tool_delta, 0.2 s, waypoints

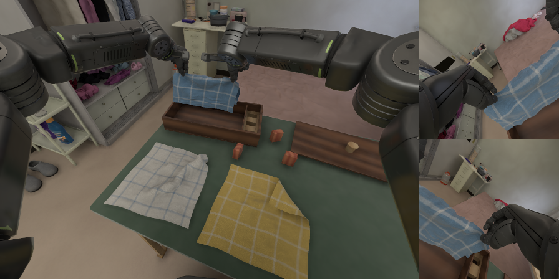R 83 275 562, 6 97 25, 25 -26 93, 3, tips 14 28 104, 19 50 104, 6 37 105, -8 36 48, -18 35 44. L -93 275 607, 7 97 25, -25 26 -93, 0, tips 13 -28 104, 20 -41 105, 5 -37 105, -8 -35 48, -18 -35 44. Base. Camera 480, 0 72 69, 100 0 0

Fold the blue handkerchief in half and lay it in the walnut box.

R503501503500500500497t499505499i500501500m499497498r500499500l500500500 L497498503500500500500t500493498i499502499m500503499r500500500l500501501
